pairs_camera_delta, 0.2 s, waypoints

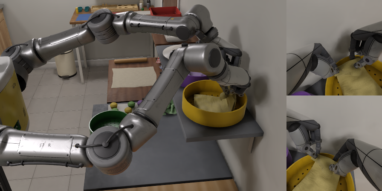R 287 -14 914, 9 53 85, 100 -7 -7, 0, tips 17 42 133, 18 59 135, 7 48 70, -11 46 62. L 296 -62 966, 7 95 32, -99 3 12, 0, tips 18 -45 134, 18 -60 135, 7 -49 68, -11 -47 60. Base. Camera 919, -3 -84 -54

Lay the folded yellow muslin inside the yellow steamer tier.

R: position x=-10 y=+2 z=+2 rotation rx=+0.1 ry=-1.6 rz=+0.9 thumb thumb_x=+0 thumb_y=+4 thumb_z=-1 index index_x=+0 index_y=-5 index_z=-1 middle middle_x=+0 middle_y=+0 middle_z=-1 ring ring_x=+0 ring_y=+0 ring_z=-1 | L: position x=-14 y=+1 z=+2 rotation rx=+0.3 ry=-1.6 rz=+0.9 grip=+1 thumb thumb_x=+1 thumb_y=-14 thumb_z=-5 index index_x=+3 index_y=+14 index_z=-5 middle middle_x=+0 middle_y=+1 middle_z=+1 ring ring_x=+0 ring_y=+1 ring_z=+0 | base forward=+0 left=+0 turn_left=+0.0
